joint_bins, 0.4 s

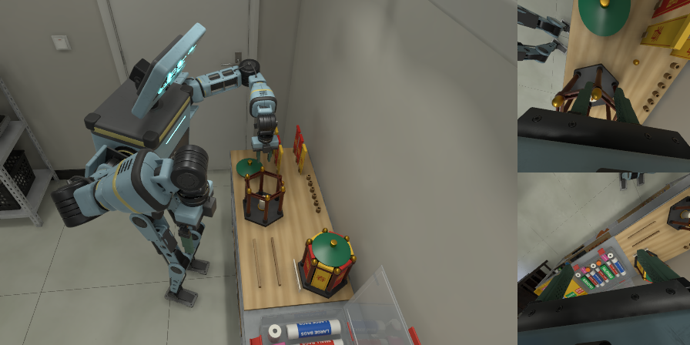R joints 165 52 -132 75 -58 115 -165, 378 -454 592, 0 0 -100, 0 100 0, 110. L joints 109 44 -106 113 94 -79 2, 405 197 237, 0 0 -100, 91 42 0, 38. Torso joints 517. Base. Camera 605 -877 1273, -14 68 -72, 97 24 4

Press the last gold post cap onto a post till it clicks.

129 129 128 128 128 129 128 255 107 132 115 92 114 150 137 87 127 128 128 128
